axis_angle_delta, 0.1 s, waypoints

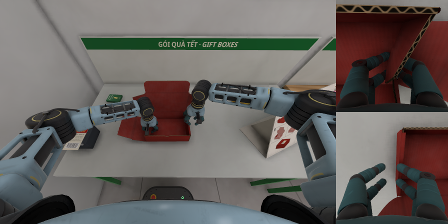R 473 -134 94, 1 1 -100, -1 100 1, 21, tips 19 -20 131, 19 17 129, -19 16 129, -19 -20 131. L 466 106 16, 5 2 -100, -1 100 2, 0, tips 17 3 128, 19 -10 128, -19 -3 127, -19 11 127. Base. Head 0 52. Camera 125 0 618, 62 0 -79, 0 -100 0

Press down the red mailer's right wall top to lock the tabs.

right position: 0.0 -0.1 -1.3; rotation: -0.51 0.86 0.07 0.9; gripper: 2.8; thumb: 0.0 0.0 0.0; index: 0.0 0.8 0.3; middle: 0.0 0.8 0.3; ring: 0.0 0.0 0.0
left position: 0.1 0.0 -0.5; rotation: 0.14 0.87 -0.48 0.3; gripper: 0.0; thumb: 0.1 -1.8 -1.2; index: 0.0 1.9 -0.9; middle: 0.0 1.2 -0.6; ring: 0.0 -1.3 -0.6
base: 0.0 0.0 0.0
head: -1.0 -0.2
